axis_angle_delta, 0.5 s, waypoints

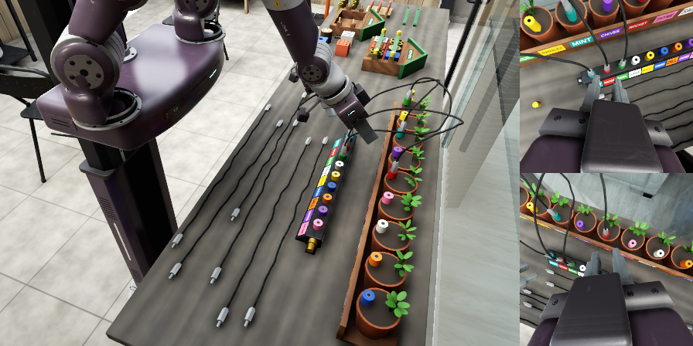R 535 72 234, 57 25 -79, 49 -87 8, 25. L 426 266 149, 58 -22 -78, -45 -89 -8, 25. Base. Camera 558 -637 742, -27 67 -69, 93 37 0

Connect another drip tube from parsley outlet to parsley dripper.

right position: -5.1 -6.3 2.2; rotation: -0.61 0.32 0.72 15.4
left position: -1.0 -0.7 2.2; rotation: 0.74 0.41 -0.54 14.6
